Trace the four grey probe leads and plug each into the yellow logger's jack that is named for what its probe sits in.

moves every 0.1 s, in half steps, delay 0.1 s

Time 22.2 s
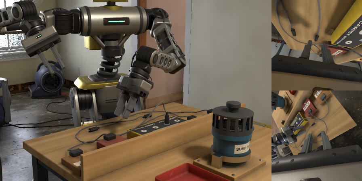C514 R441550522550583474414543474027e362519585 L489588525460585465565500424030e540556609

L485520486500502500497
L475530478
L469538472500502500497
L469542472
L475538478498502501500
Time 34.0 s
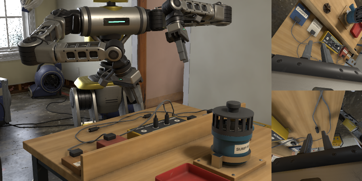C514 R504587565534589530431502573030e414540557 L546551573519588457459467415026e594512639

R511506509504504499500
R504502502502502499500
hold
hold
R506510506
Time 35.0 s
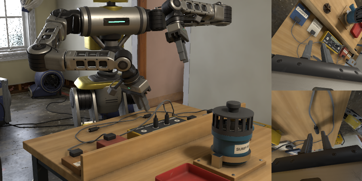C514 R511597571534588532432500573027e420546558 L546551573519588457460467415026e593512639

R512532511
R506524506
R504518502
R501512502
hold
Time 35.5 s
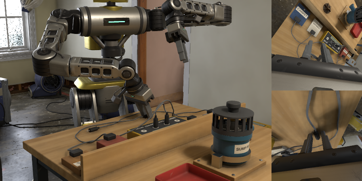C514 R513604573535588532432500574027e422549559 L546551573519588457459467415026e593512639

hold
R500504500500500500474
hold
hold
hold
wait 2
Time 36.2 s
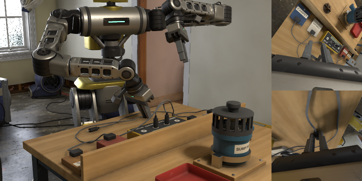C514 R513604573535588532432500573014e422549559 L546551573519588457459467415026e593512639

R500492500496496498500
R499478498492492498500
R497462495486488497500
R494454494482484495500 L500500500
R489446491479480495500
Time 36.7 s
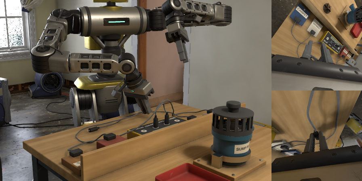C514 R512596572534590526426509567014e421545558 L546551573519588457460467415026e593512639

R484438487477478494500
R480436485474476493500
R477438484474476493500
R473440482474476493500
R473440482474476493500
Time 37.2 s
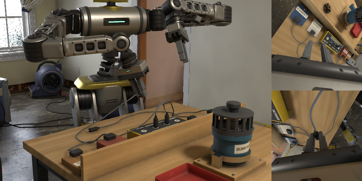C514 R506579568536593511415528544014e415534555 L546551573519588457459467415026e593512639

R478440481474476493500
R480440482474476493500
R484438480474476493500
R488436479474476493500
R494434480474476493500e483460500
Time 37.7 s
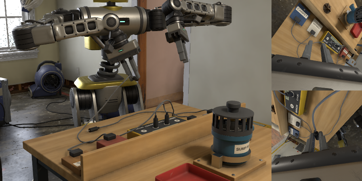C514 R501562562541591496410541514014e408525555 L546551573519588457459467415026e593512639

R497434481474476493500
R501438480474476493500
R505444479474476493500
R516456477474476493500
R528472477474478493500
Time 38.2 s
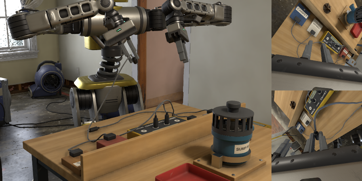C514 R501547557548586485413546485014e406518555 L546551573519588457459467415026e593512639

R539490476473478492500
R548504475471476493500
R556516472471476493500
R559522472474476493500
R553528471474476493500
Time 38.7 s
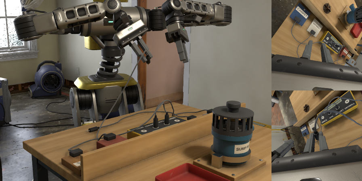C514 R514547550558578476423543454014e411519554 L546551573519588457460467415026e593512639

R550530471473476492500
R543536471473476492500
R536542471473476492500
R529548468474476493500
R525552469474476493500
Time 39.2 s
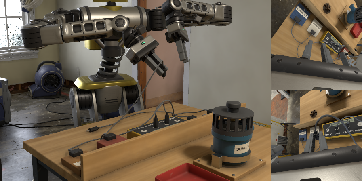C514 R527558541570566472441530425014e417527553 L546551573519588457459467415026e593512639

R524552472474476491500
R525552473474476491500
R525550476474478493500
R524550482474478493500
R521552488477480494500
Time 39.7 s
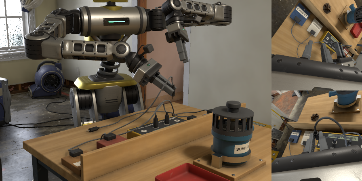C514 R534573534581553474462513408014e418536555 L546551573519588457460467415026e593512639

R517550493479482495500
R511544498483486497500
R504536502489490498500
R501524502493494497500
R498516501496496498500
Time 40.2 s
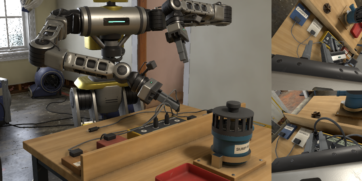C514 R537583533585547477474501404014e420540556 L546551573519588457459467415026e593512639

R498508501
hold
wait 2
R501502497
R501506497
R502506499
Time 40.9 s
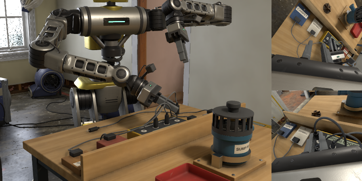C514 R537585533586547478475500403014e420542557 L546551573519588457460467415026e593512639

R500506500
R500508500
R500512500
R500512500
R500512500498500501500
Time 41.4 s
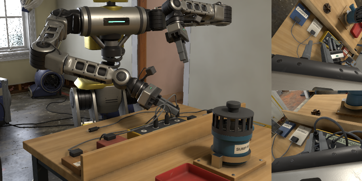C514 R537588533586546478475500403014e421543557 L546551573519588457460467415026e593512639

R499512498499500503500
R499514498
R497516499
R497516499
R497522499501500504500
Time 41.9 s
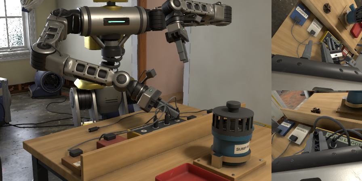C514 R537589533586546478475499403014e421544558 L546551573519588457459467415026e593511639

R496524501502500506500
R496528501
R494528499502502506500
R493530500503502508500
R493536500
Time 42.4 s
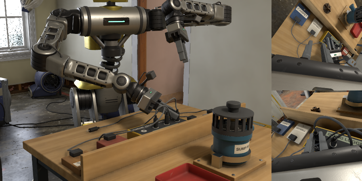C514 R537591533586546478475499403014e422545558 L546551573519588456459467415026e593511639

R493540500
R491546501502502511500
R491552501
R501504497500500500500
hold
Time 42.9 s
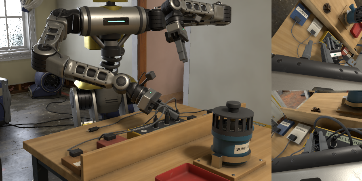C514 R537591533586545478475499403014e421546558 L546551573519588457459467415026e593512639

R502504496501500502500
hold
hold
hold
R503498498
R503494498499500498500
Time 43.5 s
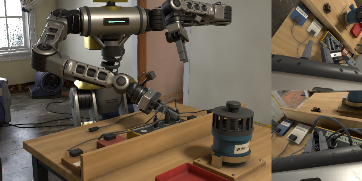C514 R537591533586546478476500403014e421545558 L546551573519588457459467415026e593512639

hold
hold
R500500500500500500500
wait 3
R500500500500500500512
hold
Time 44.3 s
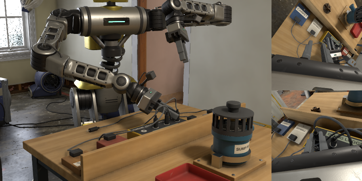C514 R537591533586546478476500403014e421544558 L546551573519588457459467415026e593511639

hold
hold
hold
R494496502
R487488502499500498500
R473482503499502498500 L493504497499498503500
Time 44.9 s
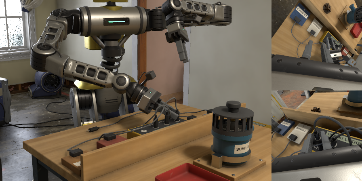C514 R536590533586546478476500403026e420544558 L546551573519588457459467415026e593512639

R458480506502502499500 L483510492502494506500
R444472506506504501500 L469516490502488511500
R436462505511510502500 L458522485503484515500
R429454502514514503500 L451528480503482519500
R426450497518516505500 L441532477504478524500
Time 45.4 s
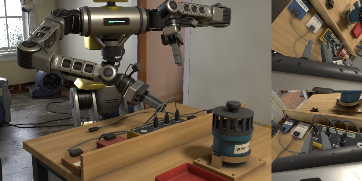C514 R522582535584548476470505405026e403540559 L539555570514591460472465411026e589514631

R425446493522518504500 L436534476505476525500
R427448492525520505500 L434534474503476527500
R428452486526522507500 L434534474502476525500
R432458481526522507500 L434534474504476524500
R436464476524522508500 L434534474505476525500
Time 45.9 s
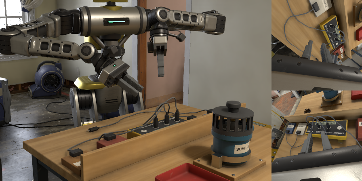C514 R501567532577558471452523416026e387528563 L521565563501594466502466406026e580522619

R438470472524522508500 L433532473503476527503
R437472470525522505500 L436532473502476525500
R437474470525522505500 L434534474502476525500
R438474469526522507500 L434534474503476527500
R439474471526522507500 L436532473505476525500
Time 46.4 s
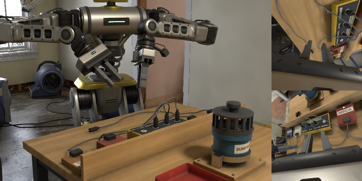C514 R485560525568567471435537433026e380522567 L504573557487594468529473408029e571530613

R438474472524522508500 L435532472504476524500
R438474472524522508500 L433532473502476525500
R444478475522520504500 L436532473502476525500
R454480478519518504500e493484504 L439532474504476524500
R464486483515514504500 L443528476503480522500
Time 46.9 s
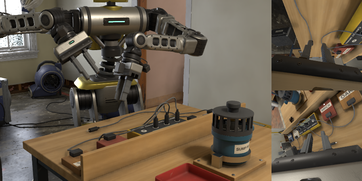C514 R468553518558577476422546458026e376518570 L486582549472590468555487417029e560540608

R476490490509510503500 L451524480502482521500
R487496495 L463518484503486515500
L475510488501490509500
R500500500501500502500 L487506495499494506500
hold
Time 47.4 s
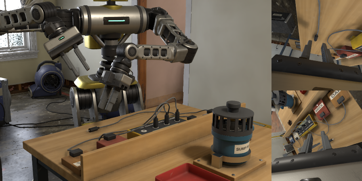C514 R462550515555581477418547468026e375516571 L473588544463586465568499427029e551546607

R502500499500500500500
hold
R500500500
hold
L498504497
L492512491
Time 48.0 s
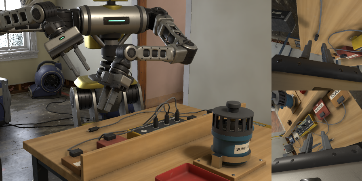C514 R462550515554581478418547468026e375516571 L473589543463586464569500427029e550547607

L485522486502502499497
L478534478
L473542475
L474542476
L482536481
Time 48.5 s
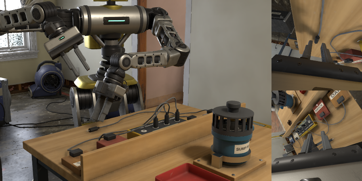C514 R462550515554581478417547468026e375516571 L467597538463586466568500427026e543548605

L491530490
L495524496
L496514498
L499508498
L499504498
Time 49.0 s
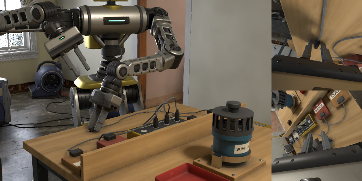C514 R462550515554581478418547468026e375516571 L465604536463586465568500427026e537551605

L500502500
hold
L500502500500500500474
hold
hold
hold
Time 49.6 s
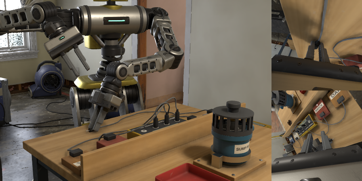C514 R462550515554581478418547468026e375516571 L465604536462586465568500427013e537551605

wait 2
L502492499499504496500
L502482499499508491500
L500472500497512488500
L503466501494516484500
L507464500495520479500
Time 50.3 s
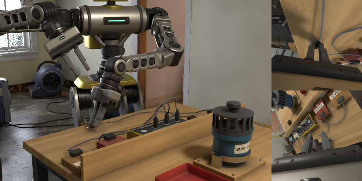C514 R462550515554581478418547468026e375516571 L466599536467588466562493422013e537548604

L512466497495522475500
L518472495492522474500
L524478493492522474500
L526480492492524474500
L526484492494524473500
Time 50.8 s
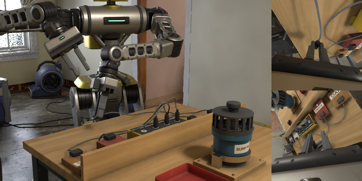C514 R462550515554581478418547468026e375516571 L470591535481592465541475412013e536539600

L526486492494524473500
L526484492492522474500
L526484492492522474500
L527484489494524473500
L525484490494524473500
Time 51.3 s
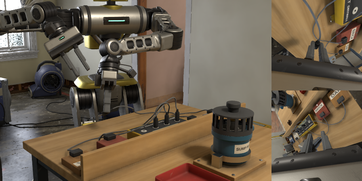C514 R462550515554581478418547468026e375516571 L478587532498592461508461408013e536530598

L525482490492522474500
L528484491492522474500
L528486491492524474500
L527488489492524474500
L527490489494524473500
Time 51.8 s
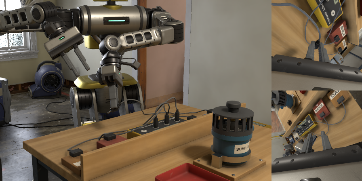C514 R462550515554581478418547468026e375516571 L486583529511587453477456413013e537525597

L525494490494522473500
L525498490492522474500
L527500489492524474500
L527500489492524474500
L527502489492522474500
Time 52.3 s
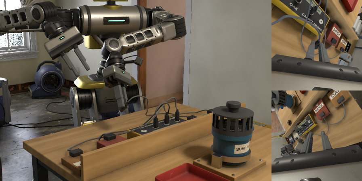C514 R462550515554581478418547468026e375516571 L492582527520580444450459424013e539522597

L527500489492522474500
L524500489494524473500
L524500489494524473500
L525500490492524474500
L524502489492522474500
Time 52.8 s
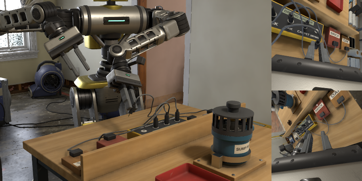C514 R462550515554581478418547468026e375516571 L500582523526568432423472443013e542518598

L522504485492522474500
L519506482492524474500
L518510476492524474500
L514512471493522476500
L511512466494518477500
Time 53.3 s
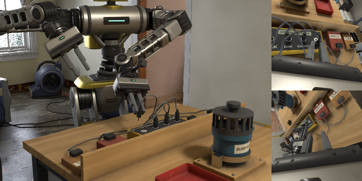C514 R462550515554581478418547468026e375516571 L505584518525557422409488461013e543517598

L510512464495516482500
L508510466497512488500
L507506471497508492500
L505500479498506494500
L504500485
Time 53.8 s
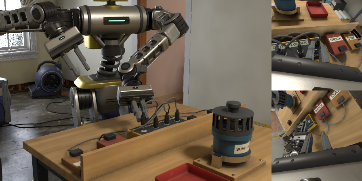C514 R462550515554581478418547468026e375516571 L507586509523551417404500473013e539521597

L503500491499500498500
hold
hold
hold
L499500503501500502500
hold
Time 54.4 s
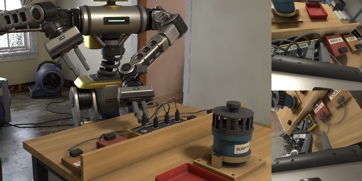C514 R462550515554581478418547468026e375516571 L508586508523551417404500473013e539521597

L499500503
hold
L500506500
L502510499
L500512500
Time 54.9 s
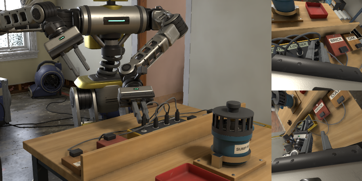C514 R462550515554581478418547468026e375516571 L508588508523551417404500473013e539522597

L500510500
L498512501501500502500
L499514503
L499518503
L499522503
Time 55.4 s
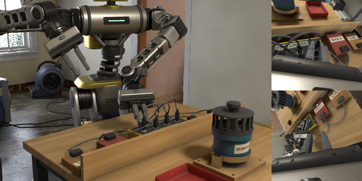C514 R462550515554581478418547468026e375516571 L508589508523550417404499473013e538523597

L498522504506500501500
L498526504
L499530506
L499534506507500503500
L497538507509500503500
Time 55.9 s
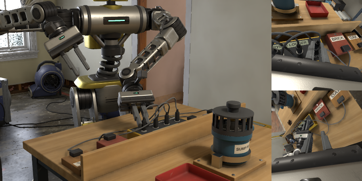C514 R462550515554581478418547468026e375516571 L508591508523550416404499473013e538525597

L497538507
L498540508511502502500
L497544509
L501504497500500500500
hold
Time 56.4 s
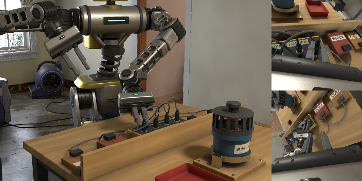C514 R462550516555581478418547468026e375516571 L508591508523549416404500473013e538525597

hold
hold
hold
hold
L502498496
L502494496498500501500
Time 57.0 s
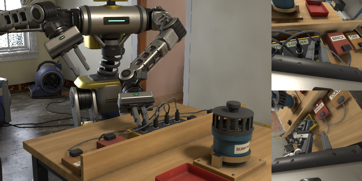C514 R462550515554581478418547468026e375516571 L508591508523549416404500473013e538525597

hold
hold
L500500500500500500500
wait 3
L500500500500500500513
hold
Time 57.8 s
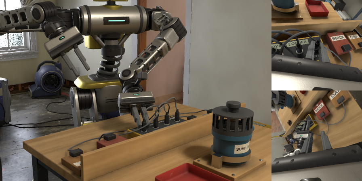C514 R462550515554581478418547468026e375516571 L508591508523550416404499473026e538525597

hold
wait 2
L499494506
L498488511497500499500
L493484522
L490482531500498500500
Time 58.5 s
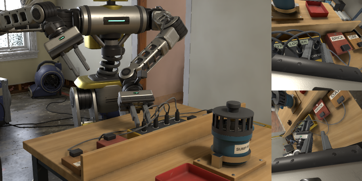C514 R462550515554581478418547468026e375516571 L507589510523549416404499473026e540522598

L485472539
L480462545500500500508
L476448543
L475440538500500500513
L477438530
